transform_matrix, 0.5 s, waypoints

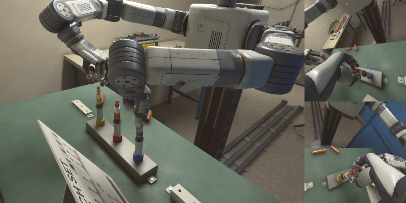R 581 -105 218, 0 0 -100, -70 71 0, 22, tips 15 28 124, 24 66 126, 6 65 126, -10 40 66, -21 39 60. L 577 126 181, 0 -1 -100, 75 66 -1, 23, tips 15 -28 124, 24 -66 125, 6 -66 125, -10 -40 66, -21 -39 60. Base. Camera 879 489 502, -60 -64 -48, -75 66 7
right matrix: -0.709 -0.705 0.001 0.581 -0.705 0.709 0.000 -0.105 -0.001 -0.001 -1.000 0.218; gripper: 0.022; thumb: 0.015 0.028 0.124; index: 0.024 0.066 0.126; middle: 0.006 0.065 0.126; ring: -0.010 0.040 0.066; little: -0.021 0.039 0.060
left matrix: -0.659 0.752 0.000 0.577 0.752 0.659 -0.013 0.126 -0.010 -0.008 -1.000 0.181; gripper: 0.023; thumb: 0.015 -0.028 0.124; index: 0.024 -0.066 0.125; middle: 0.006 -0.066 0.125; ring: -0.010 -0.040 0.066; little: -0.021 -0.039 0.060
base: 0.000 0.000 0.000

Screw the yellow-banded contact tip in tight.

right matrix: -0.710 -0.704 0.003 0.581 -0.704 0.710 -0.002 -0.105 -0.001 -0.004 -1.000 0.208; gripper: 0.016; thumb: 0.015 0.031 0.124; index: 0.024 0.064 0.125; middle: 0.006 0.064 0.125; ring: -0.010 0.040 0.065; little: -0.021 0.039 0.059
left matrix: -0.659 0.752 0.000 0.577 0.752 0.659 -0.013 0.127 -0.010 -0.008 -1.000 0.181; middle: 0.007 -0.065 0.125
